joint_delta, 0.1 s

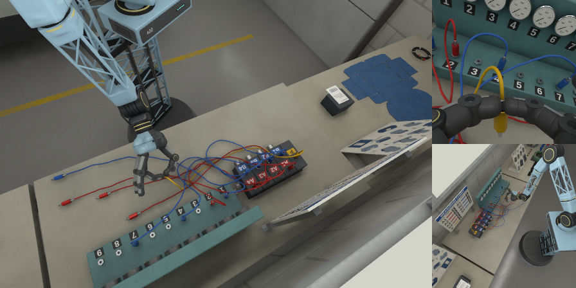R joints 68 52 19 130 -15 -53 57, 550 -473 164, 72 -44 -53, -37 -90 24, 0, tips 0 -14 158, 30 95 176, 0 8 160, -30 95 176. Torso joints 723. Base. Camera 796 -588 907, -19 40 -89, 84 54 6

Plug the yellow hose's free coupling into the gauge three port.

R499547531499517387521500t500518488i500502500m500471477r500501499 B500500500
